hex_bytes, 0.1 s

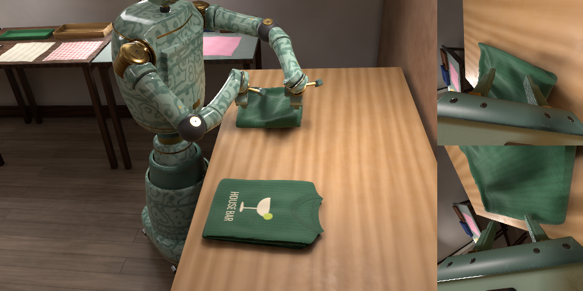R 22 888 1648, 11 73 68, -11 69 -72, 59. L 230 891 1610, 12 74 67, -12 68 -73, 59. Base. Camera 993, -5 56 83, 100 10 0

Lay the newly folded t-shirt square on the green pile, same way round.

8008008008008008007668008008008008008007698206F6800
